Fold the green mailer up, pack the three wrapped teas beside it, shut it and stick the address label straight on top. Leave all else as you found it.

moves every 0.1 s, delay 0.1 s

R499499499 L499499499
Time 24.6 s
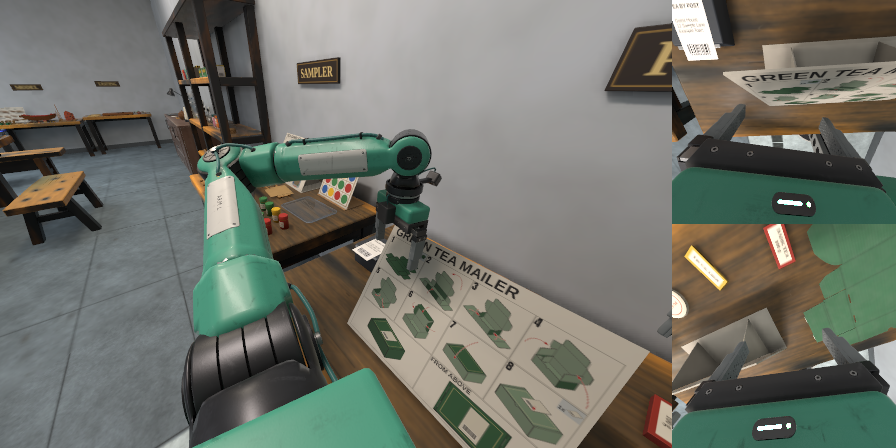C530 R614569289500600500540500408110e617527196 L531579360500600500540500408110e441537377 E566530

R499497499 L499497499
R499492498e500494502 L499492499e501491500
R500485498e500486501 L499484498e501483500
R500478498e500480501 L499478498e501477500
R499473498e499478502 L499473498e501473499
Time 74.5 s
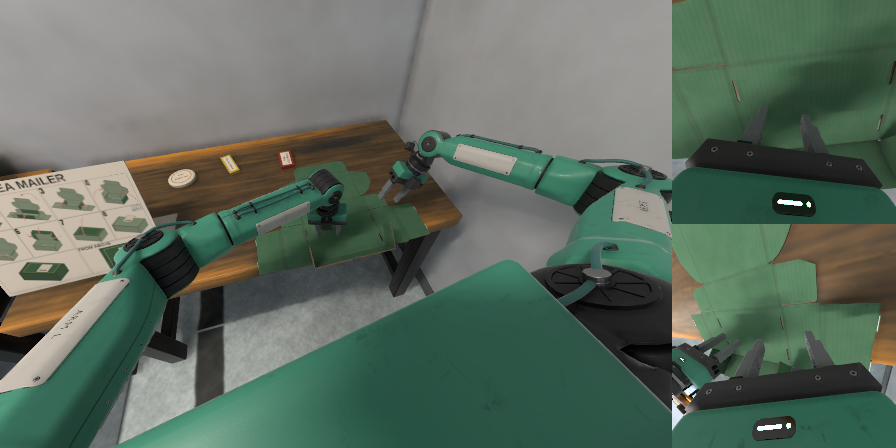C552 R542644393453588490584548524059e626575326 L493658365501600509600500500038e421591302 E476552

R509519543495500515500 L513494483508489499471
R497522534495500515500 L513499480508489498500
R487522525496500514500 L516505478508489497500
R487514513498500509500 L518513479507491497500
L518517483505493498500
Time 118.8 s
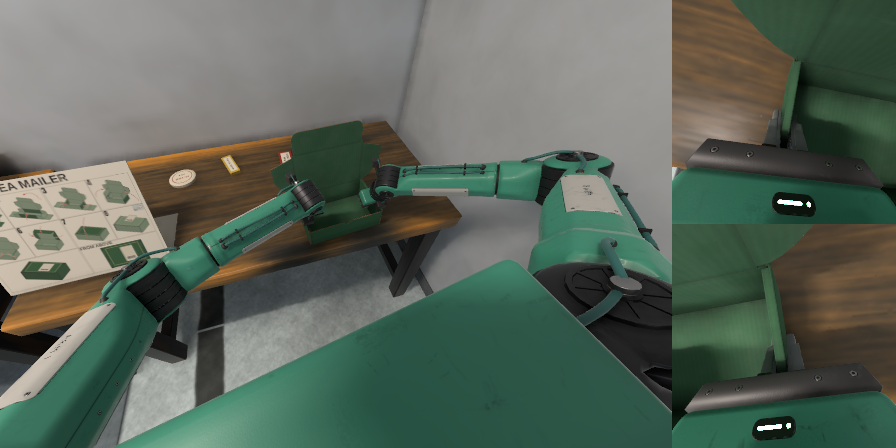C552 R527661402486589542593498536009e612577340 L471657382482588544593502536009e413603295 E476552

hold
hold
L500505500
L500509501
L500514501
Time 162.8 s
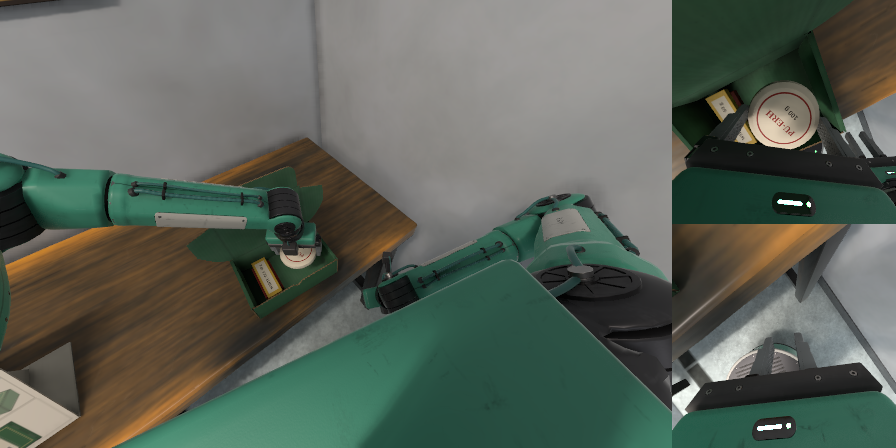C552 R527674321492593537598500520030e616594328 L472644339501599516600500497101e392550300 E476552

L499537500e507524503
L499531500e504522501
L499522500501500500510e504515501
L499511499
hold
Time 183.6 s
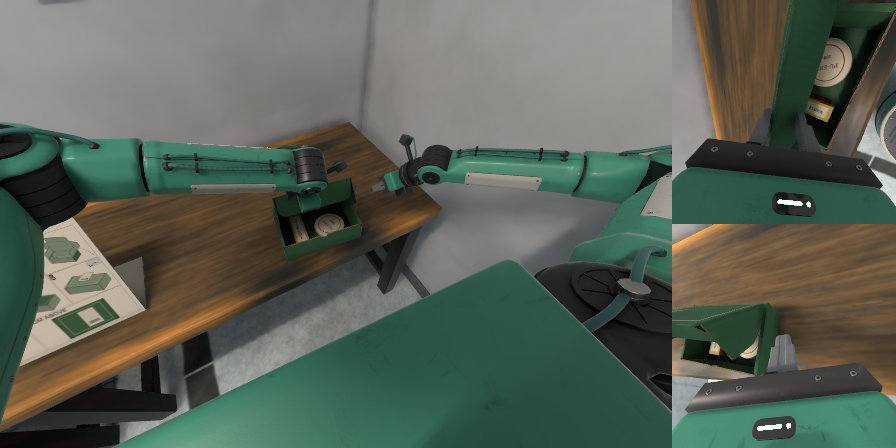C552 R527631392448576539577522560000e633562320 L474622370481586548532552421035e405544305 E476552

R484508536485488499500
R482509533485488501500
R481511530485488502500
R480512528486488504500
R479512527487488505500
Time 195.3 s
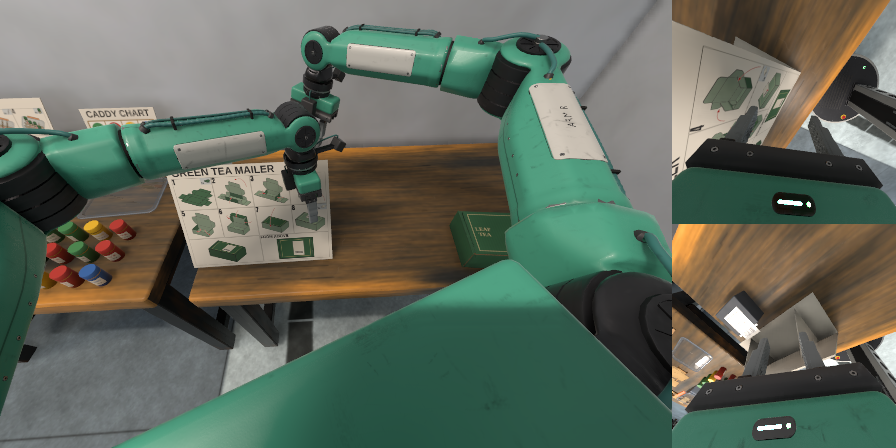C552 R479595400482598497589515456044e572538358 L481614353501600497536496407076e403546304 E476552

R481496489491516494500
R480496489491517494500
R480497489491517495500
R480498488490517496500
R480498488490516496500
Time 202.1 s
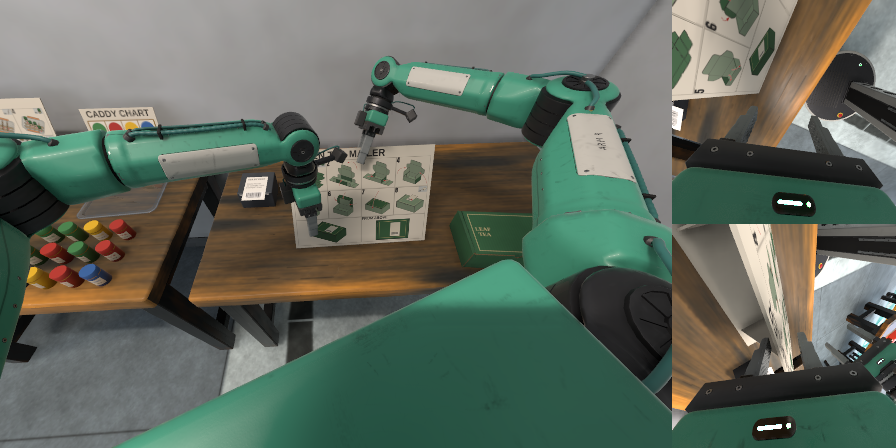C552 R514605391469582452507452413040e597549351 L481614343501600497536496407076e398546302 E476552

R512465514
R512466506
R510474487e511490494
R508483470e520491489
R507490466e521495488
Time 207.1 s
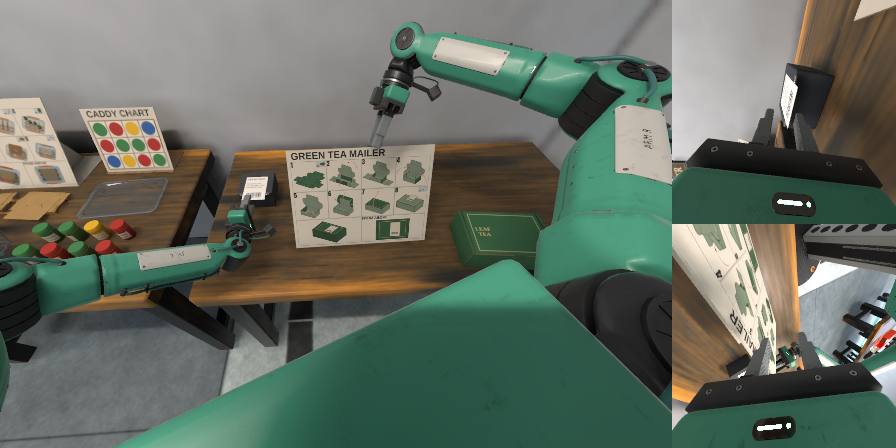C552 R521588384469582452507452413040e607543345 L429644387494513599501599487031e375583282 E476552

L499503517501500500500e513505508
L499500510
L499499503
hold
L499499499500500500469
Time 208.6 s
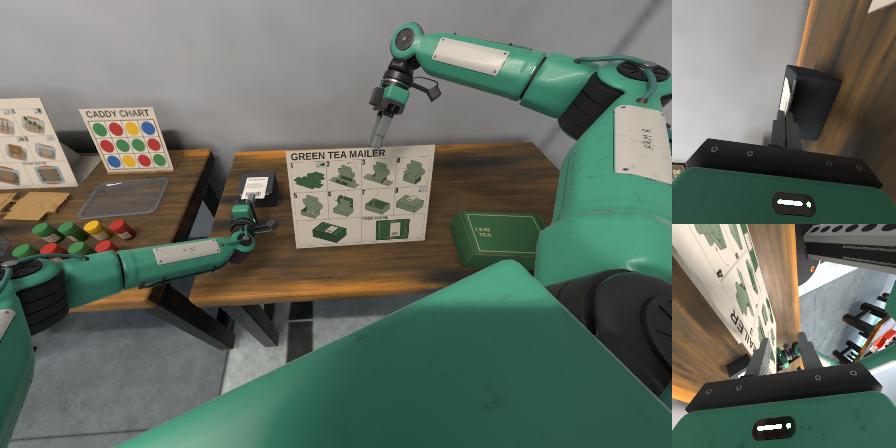C552 R521588384469582452507452413040e607543345 L429644394494511599500599489000e379585284 E476552

L500481495496500500500
L500477494492500499500e490475501
L500474493491500499500e490468502
L500476493491500499500
L501484495
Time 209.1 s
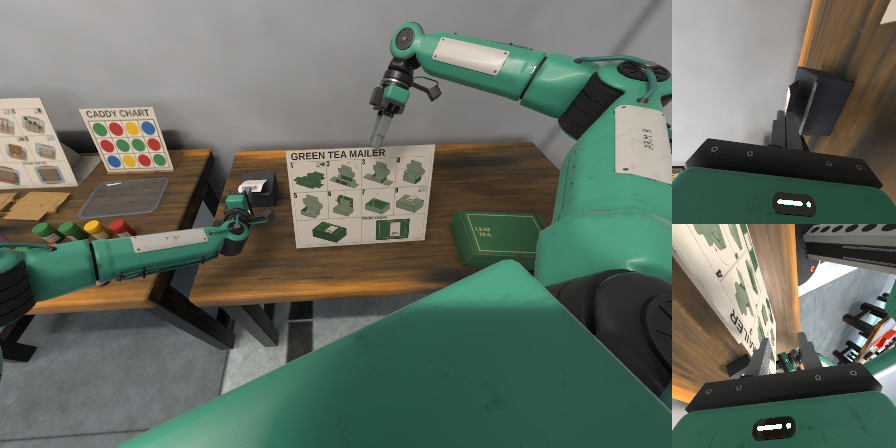C552 R521588384469582452507452413040e607543345 L429634392494519598501598481000e374574284 E476552

L500494497498500500500
hold
hold
L505489497500499500500
L511477496500498500500
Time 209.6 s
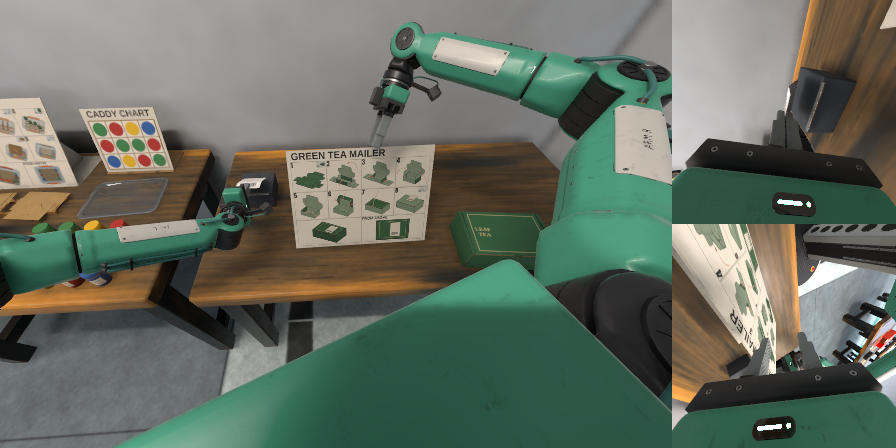C552 R521588384469582452507452413040e607543345 L429631391494524597501597476000e372570284 E476552

L517464495500497500500e506479509
L520458495500496500500e508474511
L522455494500495500500e511476512
L522456494500495500500e511477511
L521455494500495500500e512476511
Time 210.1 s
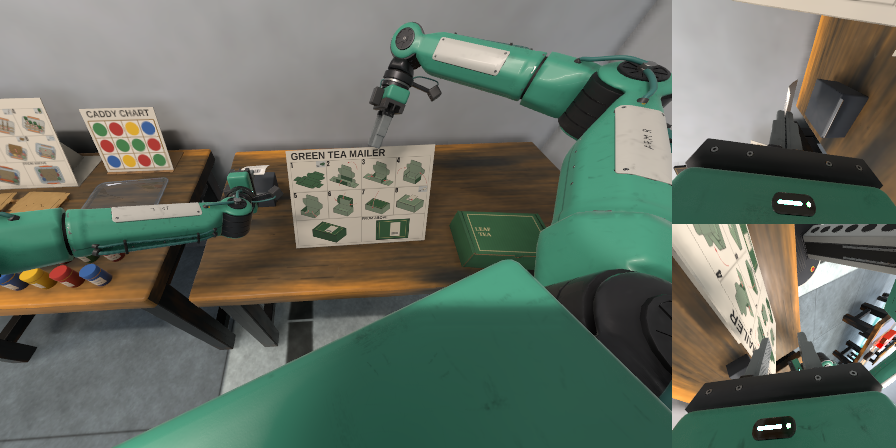C552 R521588384469582452507452413040e607543345 L438614389489524596503597476000e375560287 E476552

Re497502502 L521456493500495500500e514477511
L521454494500495500500e514476510
L522455494500495500500e517477511
L522455494500495500500e519476511
L521456494500495500500e519477510
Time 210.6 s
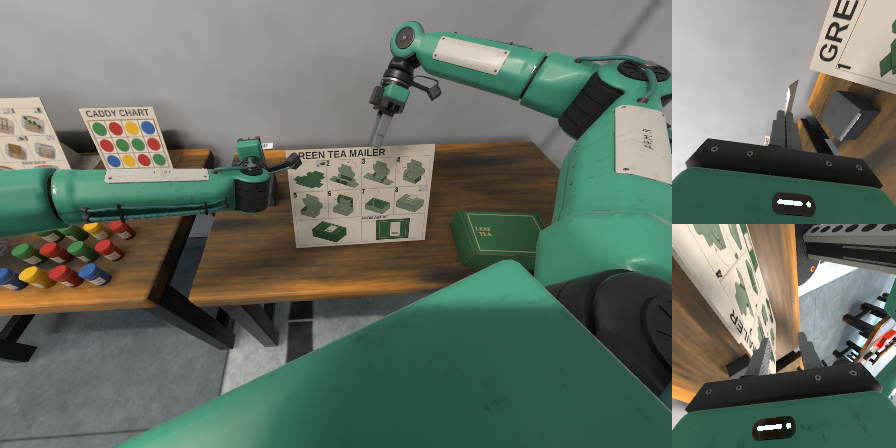C552 R521588384469582452507452413040e607543345 L449590387480525595505597476000e382546293 E476552

L517463494500496500500e517481508
L513471495501497500500
L507483496501498500500
hold
L499498499
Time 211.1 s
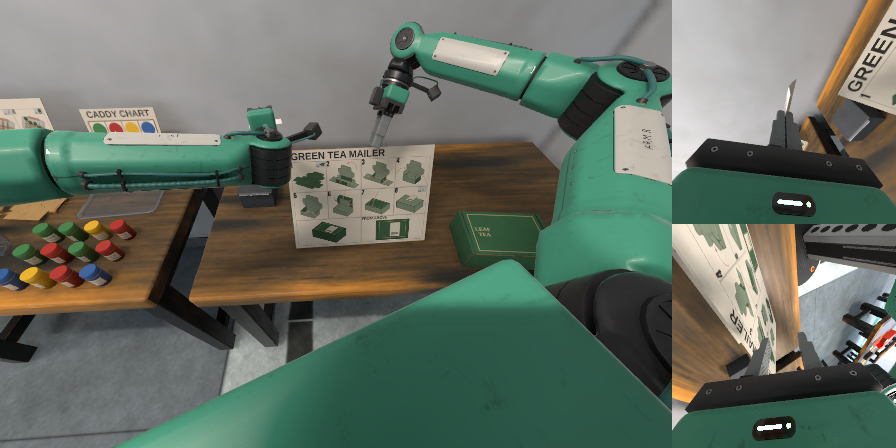C552 R521588384469582452507452413040e606543345 L457574385474524593506597477000e389537296 E476552

hold
hold
hold
hold
R500499498 L500498499
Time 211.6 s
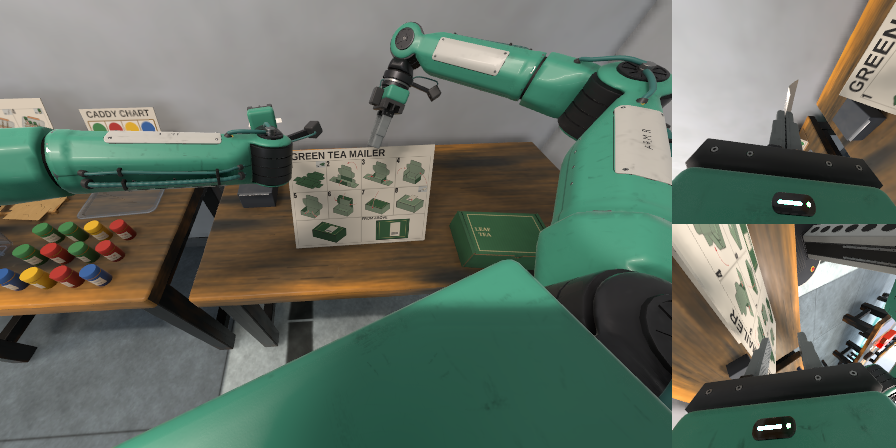C552 R521588384469582452507452413040e607543345 L457574385474524593506597477000e389537296 E476552

hold
hold
L499499498
hold
B499498497
B494490487
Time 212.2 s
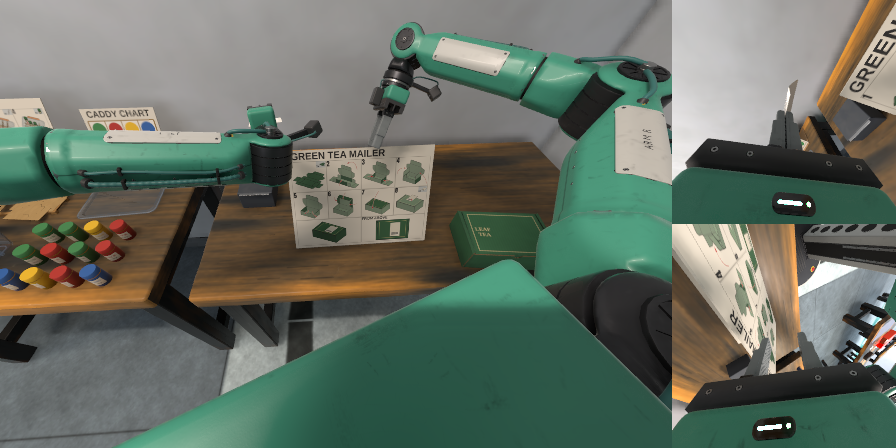C552 R521588384469582452507452413040e607543345 L457574385474524593506597477000e389537296 E476552

B487479472
B480468458
B475459445
B470452435
B466448428
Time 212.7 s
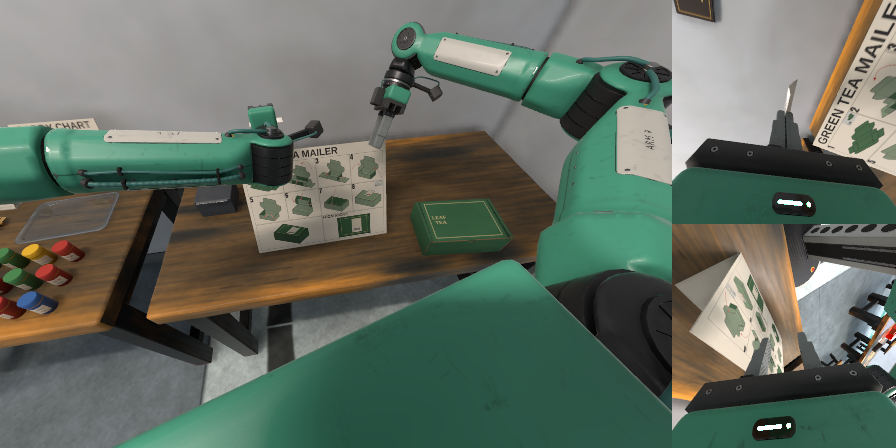C552 R522588384469582452506452413040e602543347 L457574385474524593506597477000e385537293 E476552

B464446425
B464446424
B465448427
R498498498 B468452433
B473458443
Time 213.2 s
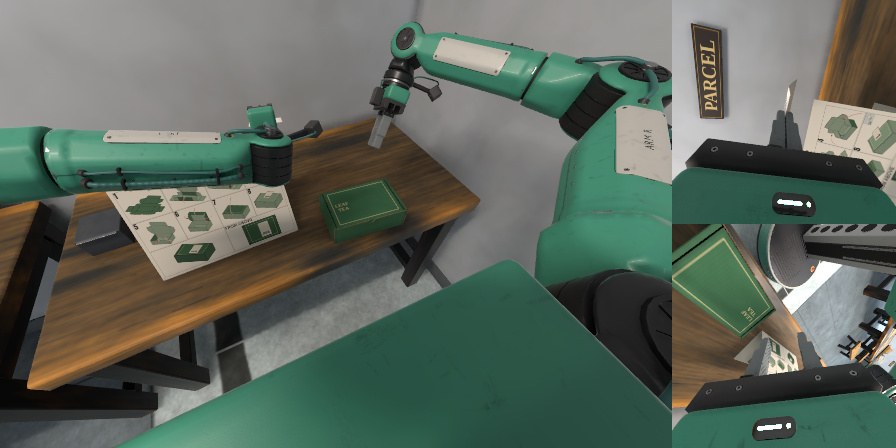C552 R521588384469582452507452413040e600543347 L457574385474524593506597477000e383537293 E476552

B480467454
B486477468
B493488483
hold
hold
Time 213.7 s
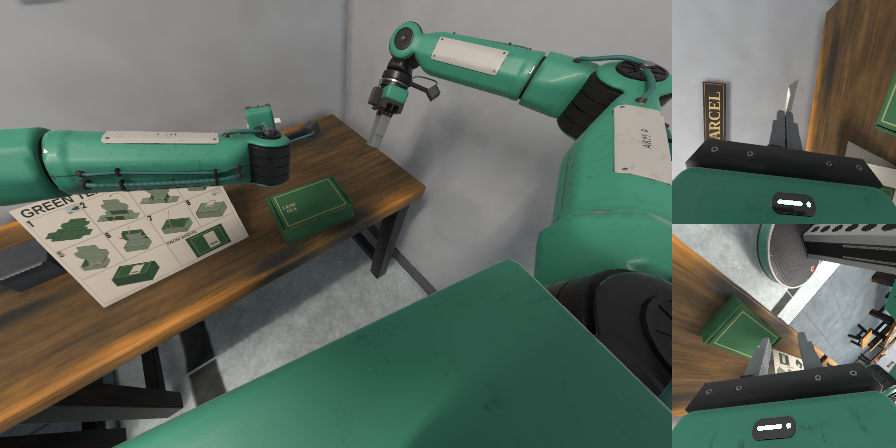C552 R520588384469582452507452413040e604543346 L456574385473524593506597477000e386537296 E476552

hold
hold
hold
hold
hold
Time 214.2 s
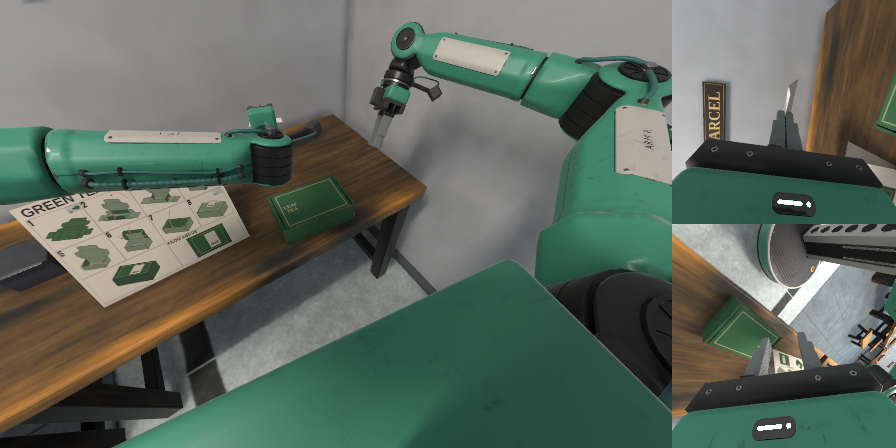C552 R522588384469582452507452413040e607543345 L457574385474524593506597477000e389537296 E476552

hold
hold
hold
R498502500502496500460 L507511497500499500500
R496505502504491500500 L514524497500497500500
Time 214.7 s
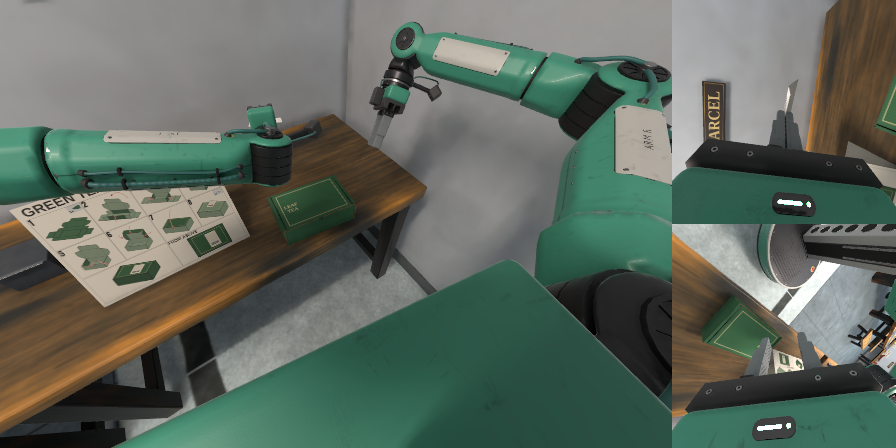C552 R522588384469582452507452413039e607543345 L457574385473524593506597477000e389537296 E476552

R493508505506486500500 L521538496500496500500
R492510506508483500500 L525545496500495500500e534529519
R491511506509482500500 L527549494500495500500
R492511505509482501500 L528548494500494500500
R492511505508482501500 L528549494500494500500
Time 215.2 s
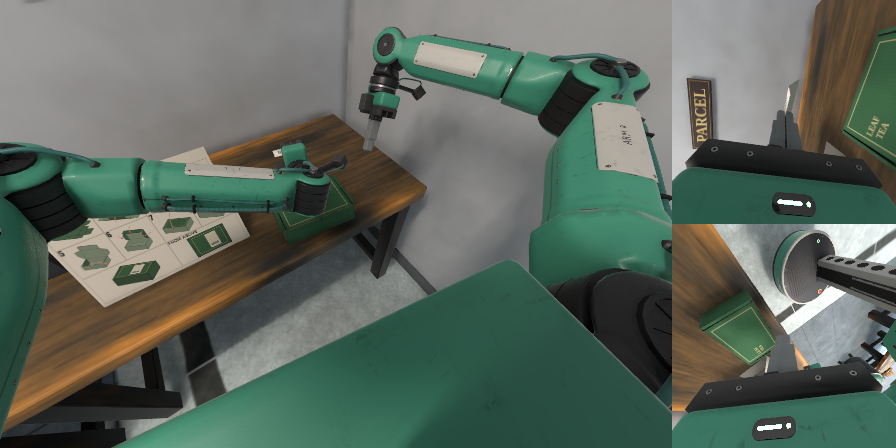C552 R518593387481588456531463413000e600543349 L469595383466524591508597477000e402550304 E476552

R492511506508482500500 L528549494500495500500e541537510
R492511507509482500500 L528549495500495500500e542534507
R491511506509482500500 L527548495500495500500
R492511506508482501500e485498506 L523541495500496500500
R492510506508482501500e487499505 L517531495500497500500
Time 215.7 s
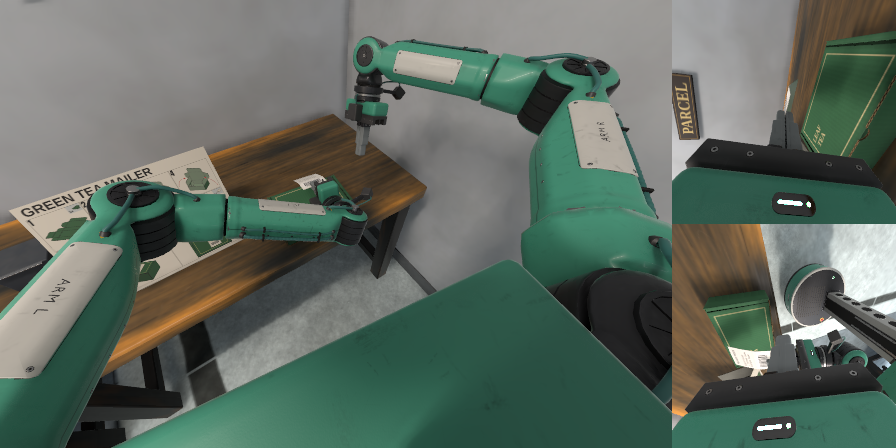C552 R514600391494593465559475423000e593544353 L484621381458524587510597478000e423569308 E476552

R491510506509482501500 L509517496500498499500
R491511505508482502500
R491511506508482503500
R491511506507482503500
R491511506507481503500
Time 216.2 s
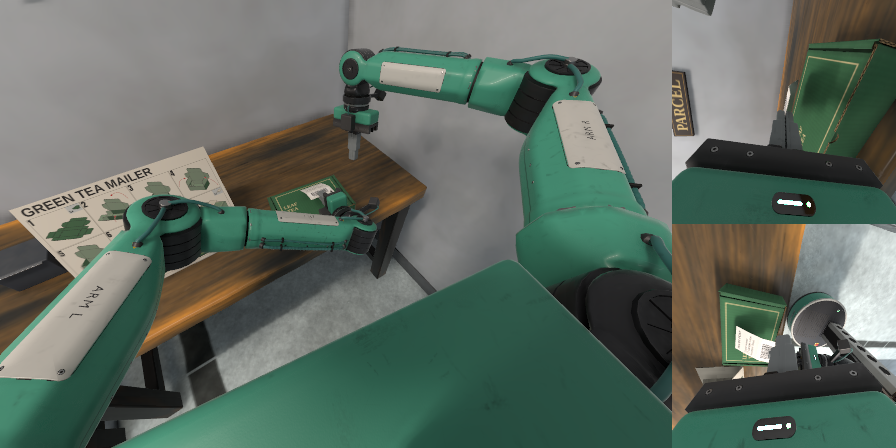C552 R510606395500597477582487444000e588545355 L487627380456524586511597479000e430576308 E476552

R492511507507482504500 L500499499
R492511507507482505500
R492511506507482505500e497503501
R492511506506482505500
R492510506506482505500
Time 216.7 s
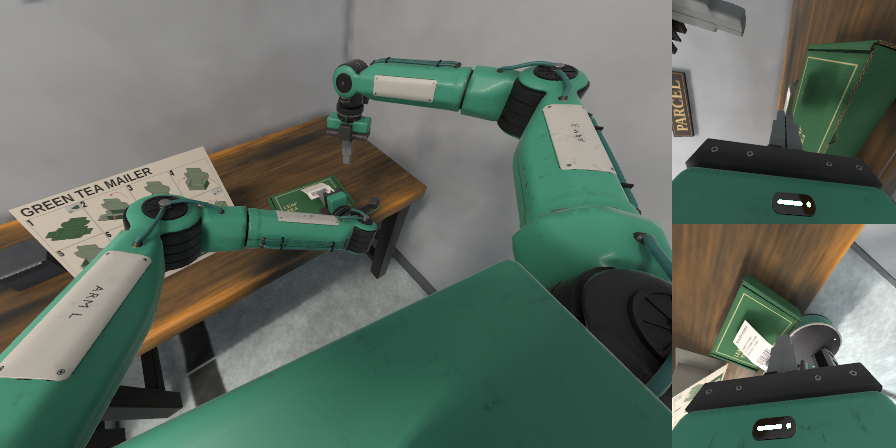C552 R505612399498599489596499473000e586547355 L487627381456524586511597478000e430575308 E476552

R492511506505482506500
R492511506505482507500
R492511507504482507500
R492511506504482507500
R491510506504482507500
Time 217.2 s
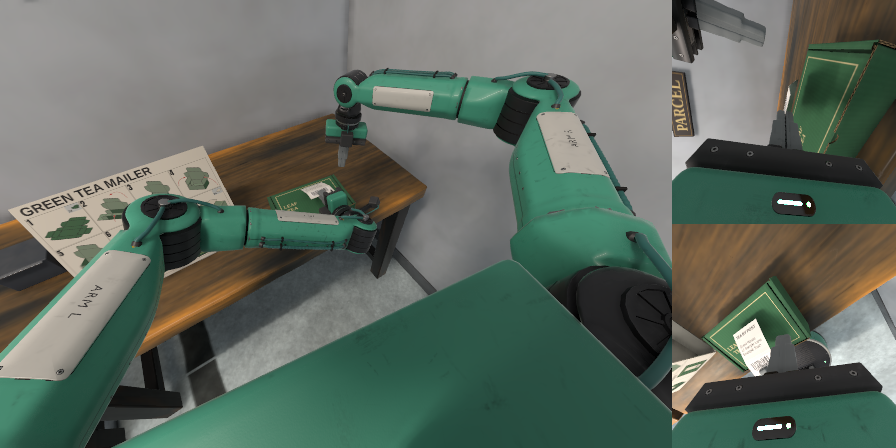C552 R501618403489599494599511506000e586551356 L487627381456524586511597478000e430575308 E476552

R492510506504482508500
R492511507503482508500e496509501
R492511507503482508500
R491510506503482508500
R491511505503482507500
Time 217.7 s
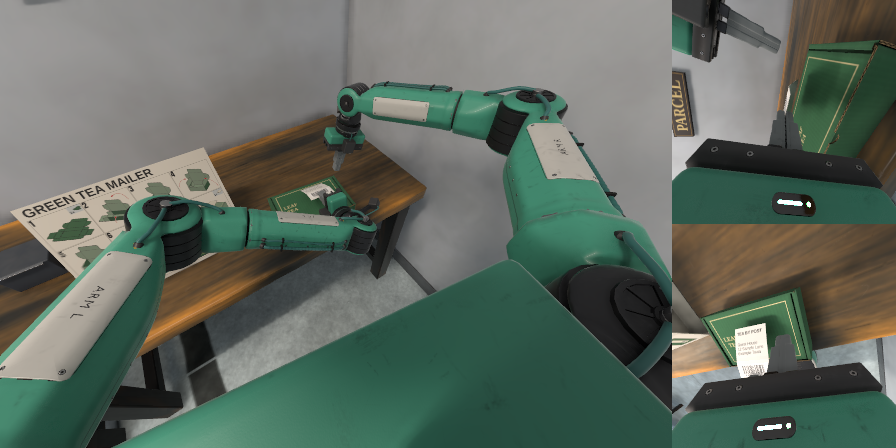C552 R497626407477597494589523539000e585557356 L487628381456524586511597478000e430576308 E476552

R492511506504482507500
R492510506504482508500
R494509505503485507500
R495506504502489505500
R496503501501494503500
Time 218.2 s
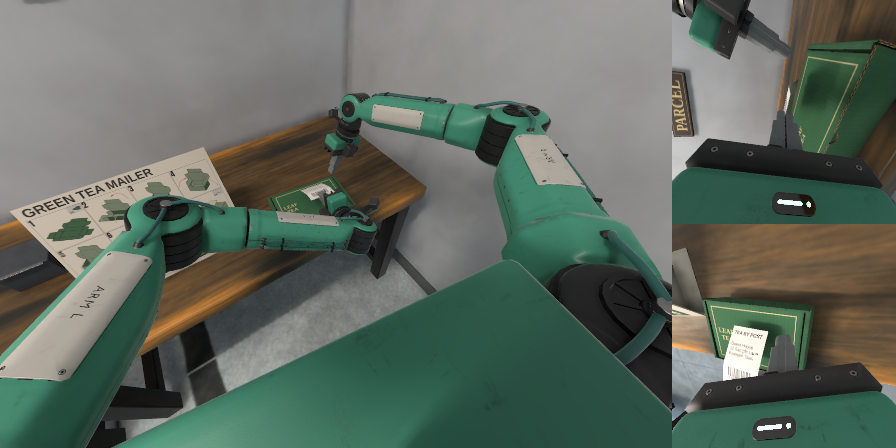C552 R494631411468594491570531564000e583564356 L487628380456524586511597478000e430576308 E476552

hold
hold
hold
L499513501
R497500497 L498527503e507525495
R482507490500500499500e487502504 L499528502500500501500e505530492
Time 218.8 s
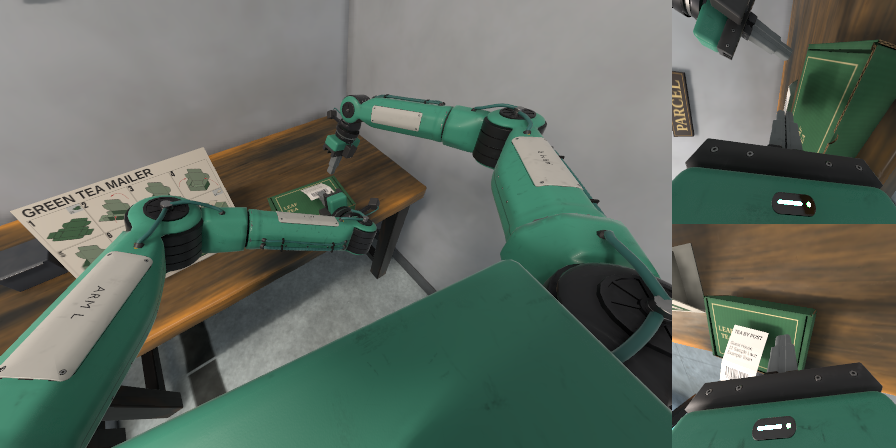C552 R493632411466594490567532567000e582565356 L487630381456524586511597478000e431577308 E476552

R465514481e477505506 L499520500e503524493
R455517475e471508506 L499515498e504515495
R458519475e471511505 L498515498e505511497
R474515484 L500509498
R491512494
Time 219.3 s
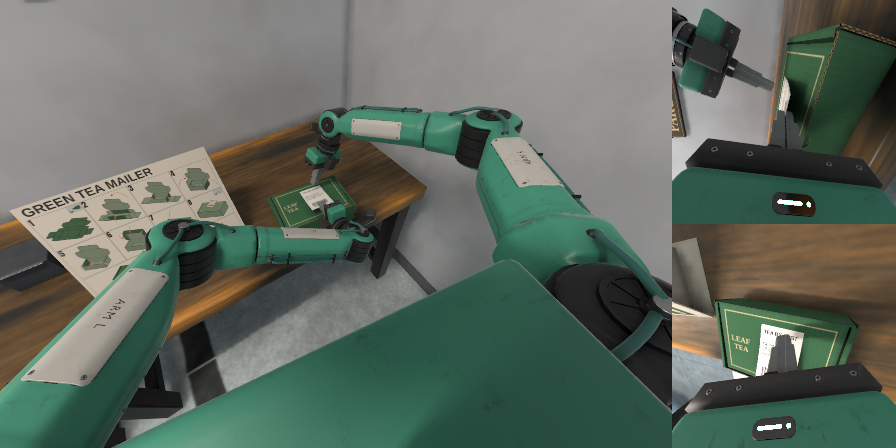C552 R477639403467594490567531567000e573567358 L487641382455524586510597478000e433587305 E476552

R500509499
R500509499 L501498499500500500513
R499505499
L500498499
L500498499
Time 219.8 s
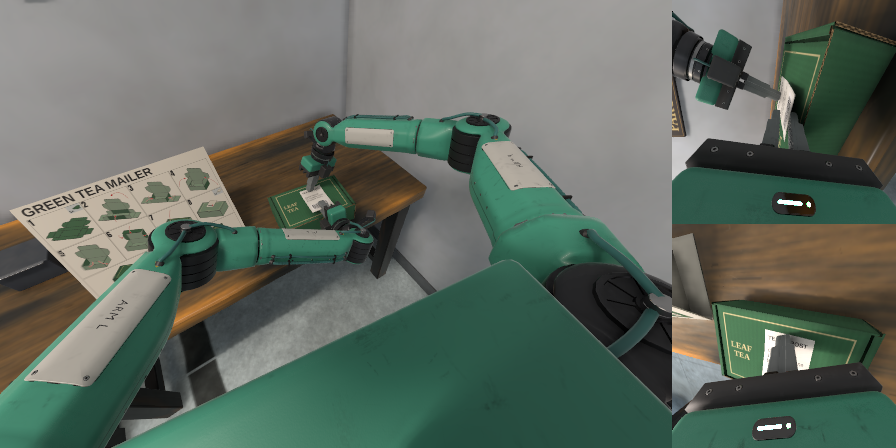C552 R475643402467594490568531567000e571570359 L487641382455524586510597479013e433588305 E476552

L501497498
L503496491
L506496484
R500496498 L508497481
R500489496 L506496480
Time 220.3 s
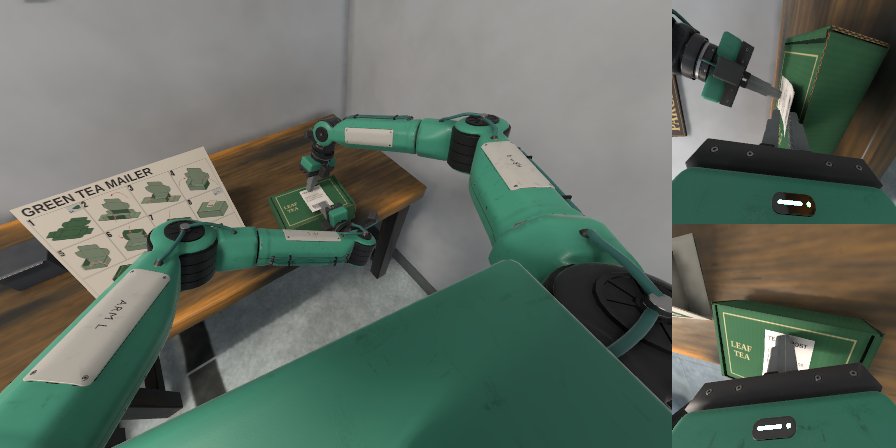C552 R475643402467594490568531567000e570570359 L489640379455524586510597478013e433588305 E476552

R504489489 L488489477e481494500
R508495483 L468482473e462486500
R507506486 L455479472e451483498
R502513493 L453480472501500500527e451484495
R500511498 L453481474e452484492
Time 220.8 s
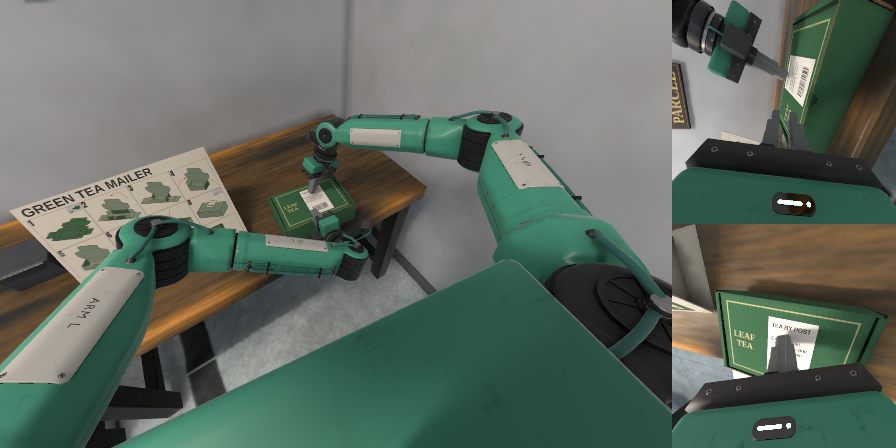C552 R477642397467594490568531567000e575568358 L480635367456524586510597478013e420584304 E476552

R500503499 L455481474e455483490
R501496498 L461483477500499500500
R502489496 L470487482
R505489490 L482492489
R508495483 L493496495
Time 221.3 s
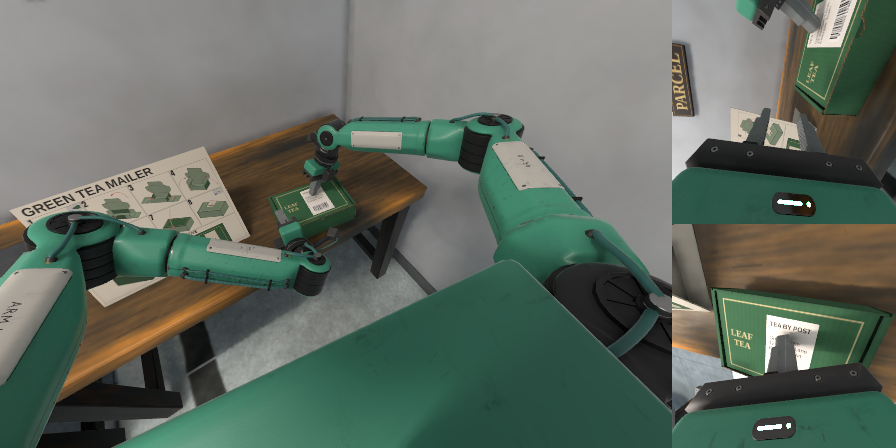C552 R478642396467594490568531567000e577568357 L460626355456524586511597478040e399576300 E476552

R507507486
R503513493
R499510498
hold
R499496498e497494502
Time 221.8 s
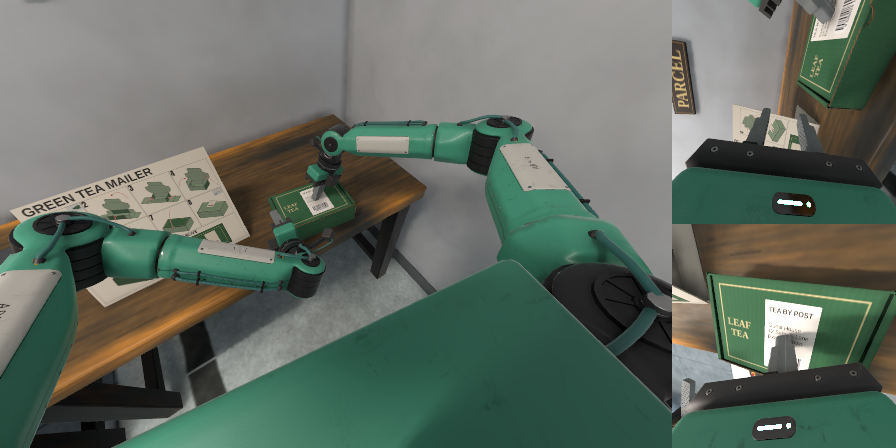C552 R480644392467594490568531567000e580569357 L458625354456524586511597478040e397576299 E476552

R500489497e501492501
R504489490
R508496483
R507506485
R502512493
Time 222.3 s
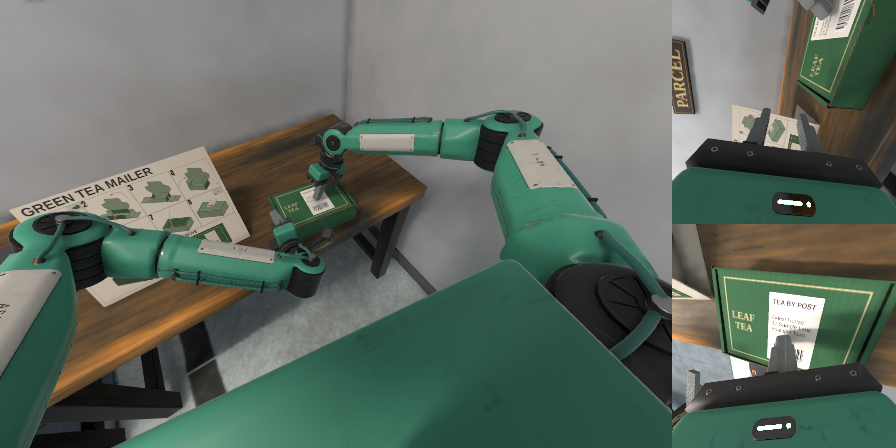C552 R482641388467594490568531567000e584567356 L458625354456524586511597478040e397575299 E476552

R500510498
R499503499
R500496498
R501489497
R504489489
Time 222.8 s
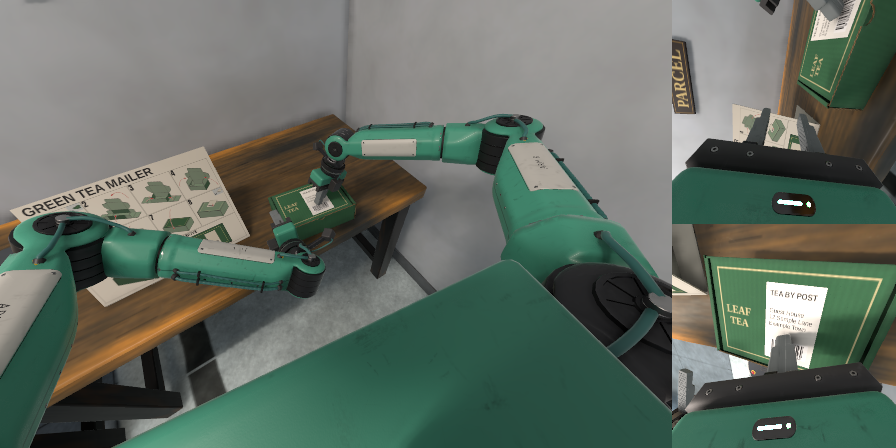C552 R483643387467594490568531567000e584568355 L458625354456524586511597478040e397576299 E476552

R508496482
R507507484
R503513493
R500510498e494502502
R499502499e495499502
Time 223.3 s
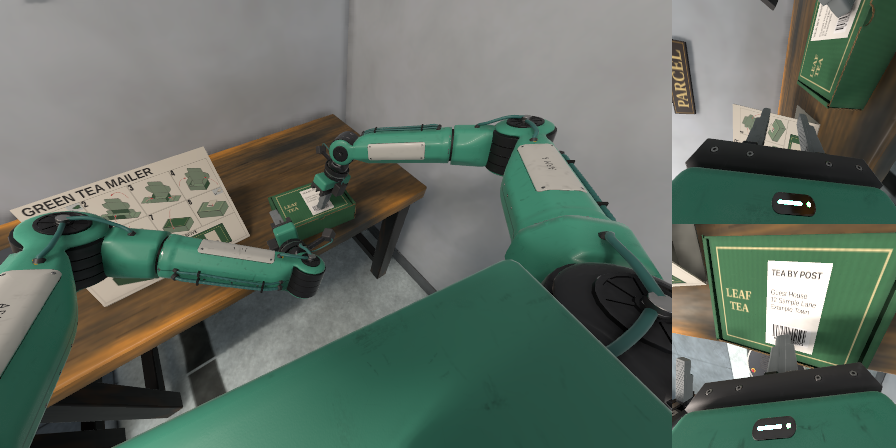C552 R485644382467594490568531567000e588568354 L458625354456524586511597478040e397575299 E476552

R499491499e499496501
R501479501500499499530e503492500
R514471509e509489498
R528471518500500500500e518489494
R536474524e521490492
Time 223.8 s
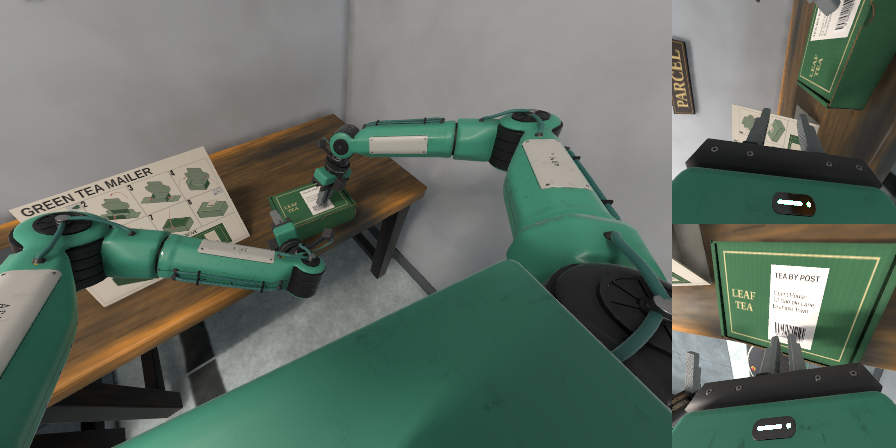C552 R488638383468594490567530568023e590564353 L458626354456524586511597478040e397575299 E476552

R537475525e518490493
R535475525
R534476523
R530478520
R524483515
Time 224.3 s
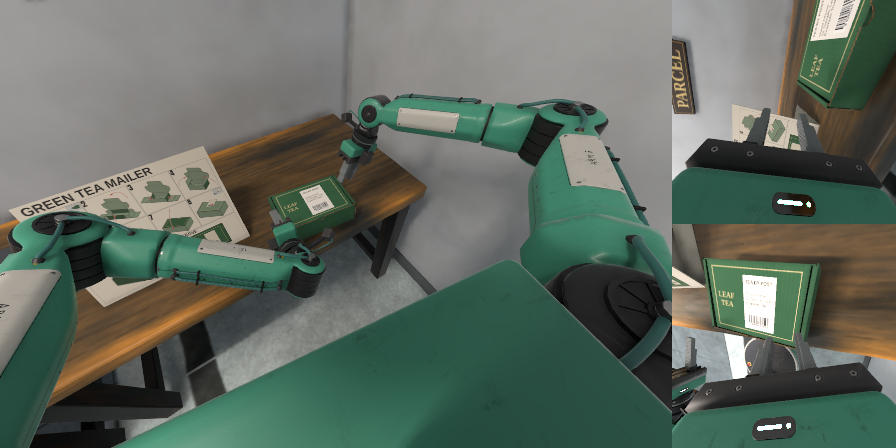C552 R506625396467594490567531567030e601559349 L458625354456524586511597478040e397575299 E476552

R513490508
hold
hold
R499499499
R500497499501500500540 L498496498500500500530
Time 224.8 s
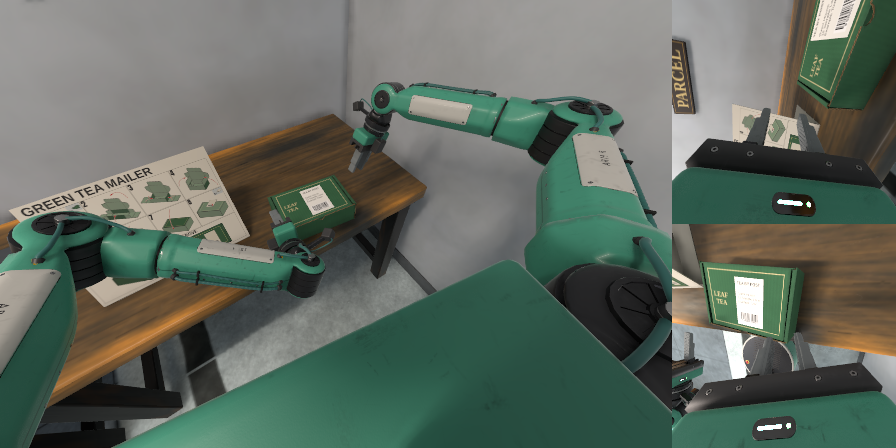C552 R513620401467594490567531567030e604558348 L458625354456524586511597478040e397575299 E476552

R503488498 L492480497
R506478496 L485462496e482474496
R507472495 L481451495e477465494
R507473495 L482453495e479467493
R504483497 L488470497
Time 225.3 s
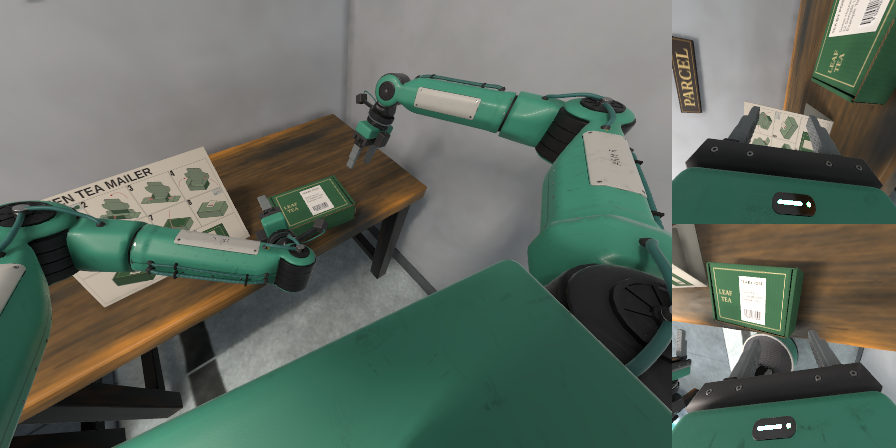C552 R515614400467594490567530567070e606556346 L453613353456524586511597478070e391567297 E476552

R502493498
L499499500
hold
hold
hold
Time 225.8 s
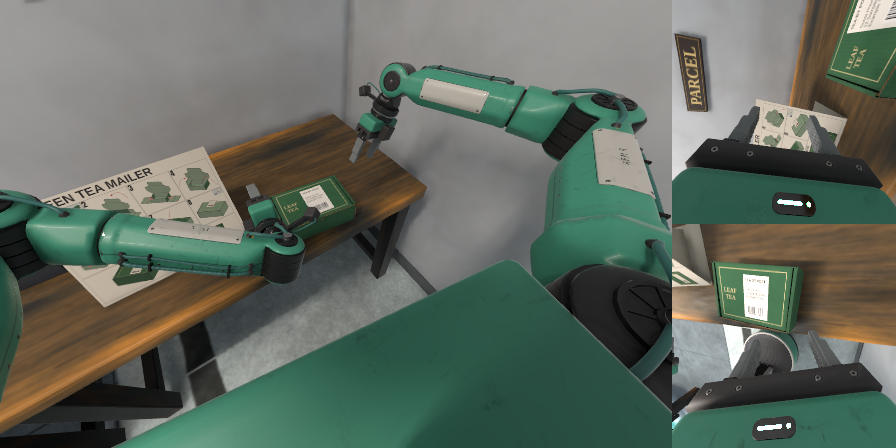C552 R516610400467594490568530567070e607554345 L450606353455524586511597478070e387561296 E476552

hold
R499499499
hold
hold
hold
hold
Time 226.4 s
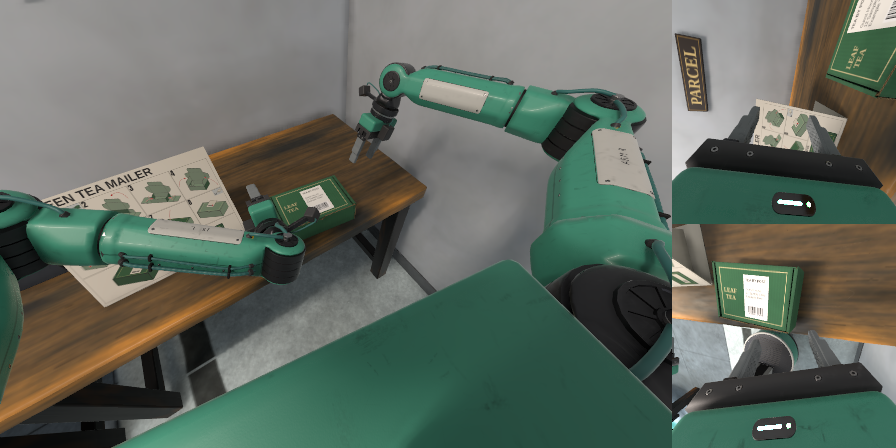C552 R516610400467594490567530567070e607554346 L450606353455524586511597478070e387562296 E476552

hold
hold
hold
hold
hold
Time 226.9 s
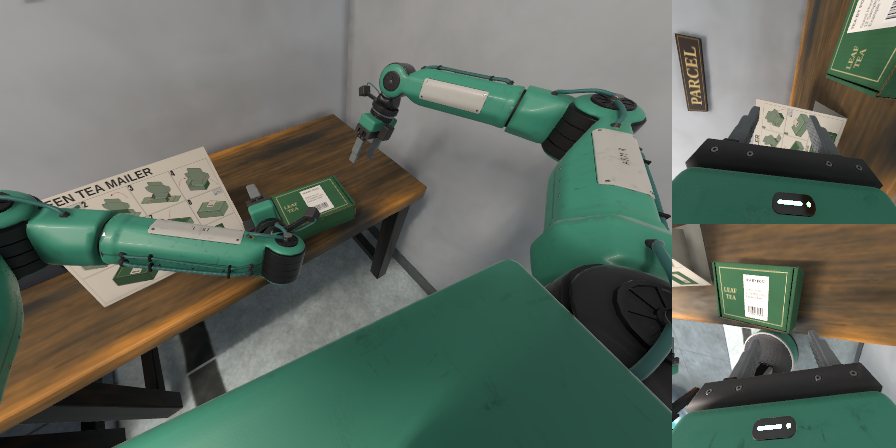C552 R516610400467594490567530567070e607554346 L450606353455524586511597478070e387562296 E476552

done
